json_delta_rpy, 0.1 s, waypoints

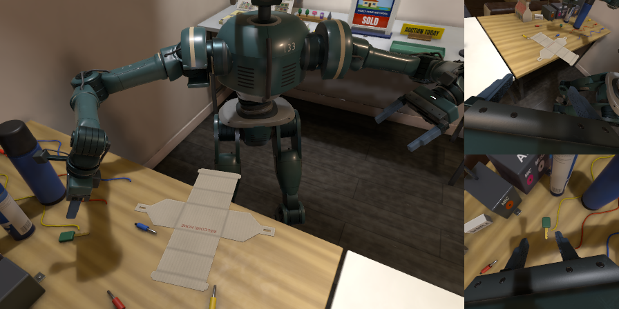R 446 -537 963, 10 -48 -87, -95 -29 6, 54. L 384 286 1083, 19 -80 -57, -97 -23 -1, 110. Base. Camera 956 -145 1552, -75 3 -67, 6 100 -3

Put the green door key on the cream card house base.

{"right": {"position": {"x": -9.9, "y": -35.9, "z": -32.3}, "rotation": {"roll": -3.4, "pitch": -2.9, "yaw": -7.9}}, "base": {"forward": 0.0, "left": -0.5, "turn_left": 0.0}}
